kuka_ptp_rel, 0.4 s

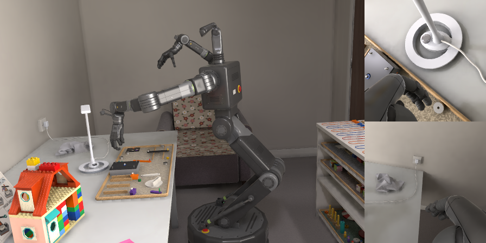R joints 105 61 -63 102 -82 83 -133, 462 -226 478, -5 41 -91, 99 12 0, 96, tips 15 -12 123, 21 106 124, 4 106 125, -13 107 122, -28 104 102. L joints 77 55 -87 82 75 -82 123, 511 363 92, 5 -48 -87, 6 -87 49, 32, tips 15 -24 124, 23 -70 125, 6 -71 125, -10 -40 66, -21 -39 59. Torso joints 286. Base. Camera -648 1992 696, 41 -88 -24, -91 -40 -7

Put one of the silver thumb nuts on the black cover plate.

R: PTP_REL {A1 0.02, A2 0.03, A3 0.02, A4 0.06, A5 0.01, A6 0.01, A7 0.04}
L: PTP_REL {A1 0.50, A2 -7.83, A3 -2.62, A4 -5.52, A5 -3.61, A6 -9.76, A7 13.82}
L: GRIP(31.4)
